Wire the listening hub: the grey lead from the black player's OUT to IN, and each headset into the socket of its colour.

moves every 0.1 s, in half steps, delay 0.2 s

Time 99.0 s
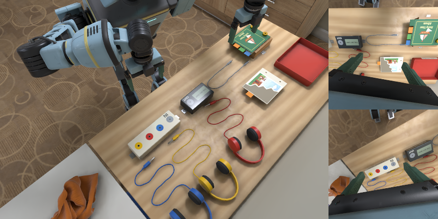C560 R481662375499600500587501550110e405618367 L578657430501600500587500549110e580605507

hold
B500499500
B501497500
B501493501
B502489501
B502486501
B503483501
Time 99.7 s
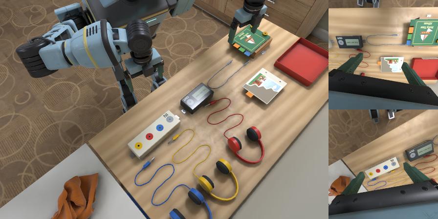C560 R480662374499600500587501550110e405618366 L577657429500600500587500549110e579605506

B503480502
B504477502
B504475502
B504472503
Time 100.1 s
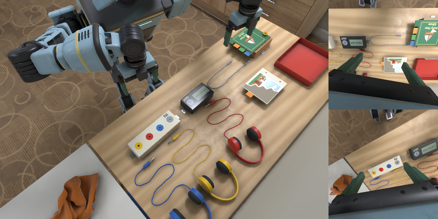C560 R475662370499600500586501550110e400618361 L572657425500600500587500550110e573605502

B505469503
B506467503
B506466503
B506464503
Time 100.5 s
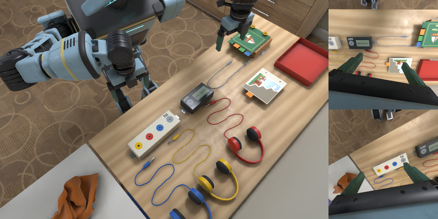C560 R467662363499600500586501551110e391618353 L563657419500600500586500551110e563605496

B506463503
B506462503
B506461504
B507460504
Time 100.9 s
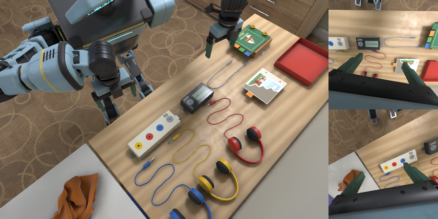C560 R456662353499600500586501552110e380618343 L552657410500600500586500551110e551605487

B507460504
B506461503
B506461503
B506462503
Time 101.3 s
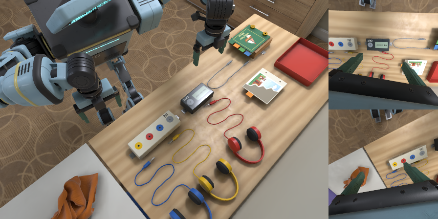C560 R444662342499600500585501553110e369618331 L539657400500600500585500552110e538605477

B506463504
B506465503
B506466503
B505468503
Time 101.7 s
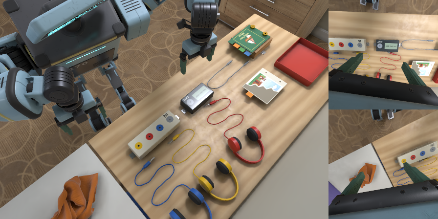C560 R432662331499600500584501554110e357618320 L527657390501600500585500553110e525605468

B505471503
B504473502
B504475502
B504478502
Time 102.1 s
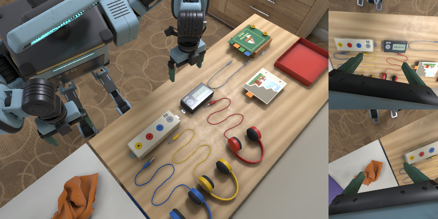C560 R423662322499600500584501554110e348618311 L517657382501600500584500554110e515605460

B503481502
B502485501
B502488501
B502491501
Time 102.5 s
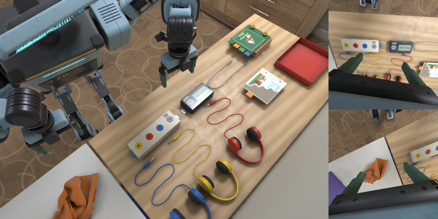C560 R416662316499600500584501555110e341618304 L510657376501600500584500554110e507605454

B501494501
hold
hold
hold
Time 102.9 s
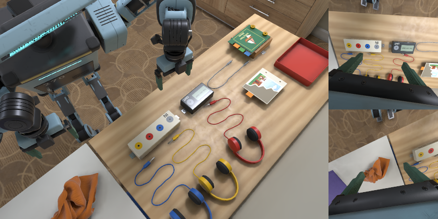C560 R413662313499600500584501555110e338618301 L507657374501600500584500555110e504605451

hold
hold
hold
hold
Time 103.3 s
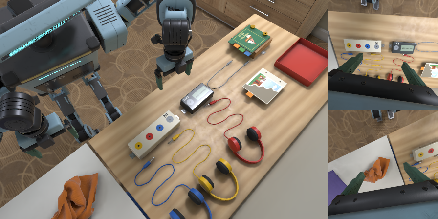C560 R413662313499600500584501555110e338618301 L507657374500600500584500555110e504605451

L517512519503510496460
L538526539507520495460
L556538559510530492460
L568544571512536490460
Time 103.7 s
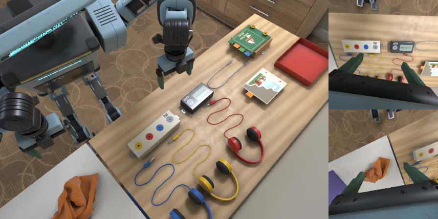C560 R413662313499600500584501555110e338618301 L509659376502600501586497550101e504606452

L575548579516540491460
L579550581518542491461
L578552583518542491500
L578552583520542491500
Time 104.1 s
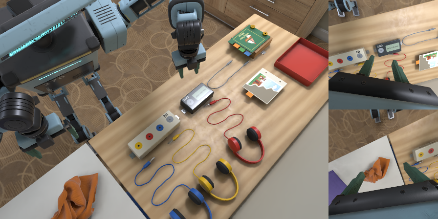C560 R413662313499600500583501555110e338619301 L524668392510599510596488525043e508615462

L578552583520542491500
L581552582522542492500
L581550582523540494500
L581550582523540494500
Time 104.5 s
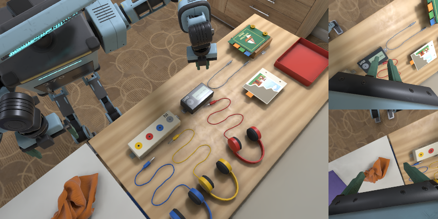C560 R413662313499600500583501555110e338619301 L541680410520596519598481492026e511628473

L580550584523540496500
L581550582525540496500
L581550582527538497500
L581550582529538497500e486596520
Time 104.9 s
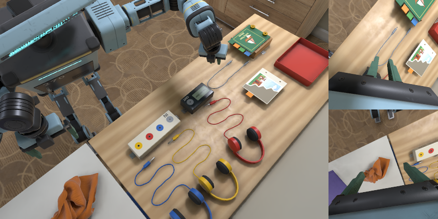C560 R413662313499600500583501555110e338619301 L558690428529592527591483461026e511645482

L579548581529536499500
L573546578527532499500
L556546559521526498500
L540542540514518499500
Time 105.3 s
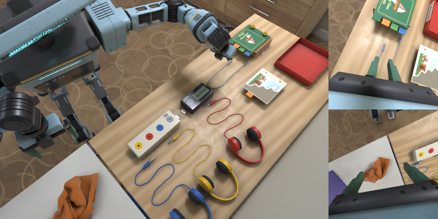C560 R413662313499600500584501555110e338618301 L575701445537586536576494436026e509664486

L521532520508508499500
L507520507
L502510500
hold
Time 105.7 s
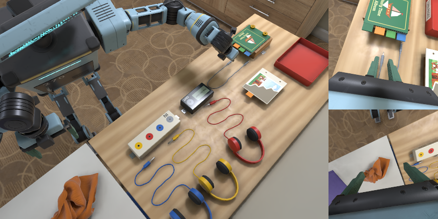C560 R413662313499600500583501555110e338618301 L582709452541582540569501427026e507669488

hold
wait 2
L505516505
L512534510500498500500
L511542508
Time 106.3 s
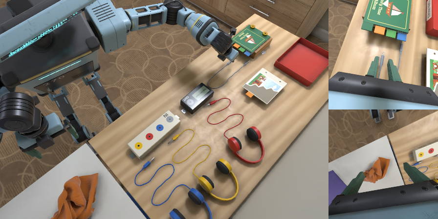C560 R413662313499600500583501555110e338618301 L582710452541582540569500428026e507669488

L504538501
L500530500
L500520500
hold
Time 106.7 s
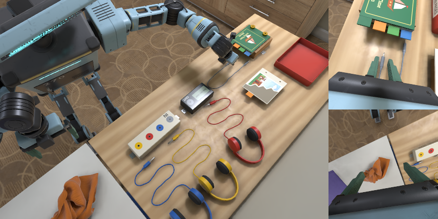C560 R413662313499600500583501555110e338618301 L584718454541582540570500428026e507669487

hold
L500500500
hold
hold
